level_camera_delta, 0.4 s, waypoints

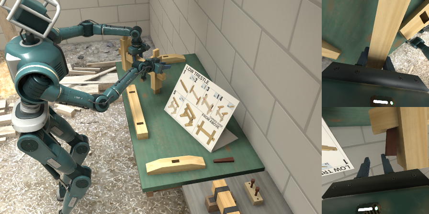R 28 982 1653, 70 33 63, -67 0 74, 33. L -150 1077 1845, 0 100 1, -75 0 -66, 36. Base. Camera 1220, 0 61 79, 100 0 0

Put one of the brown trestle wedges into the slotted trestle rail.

R491505509500500500500 L500501500500500500464 B500500500
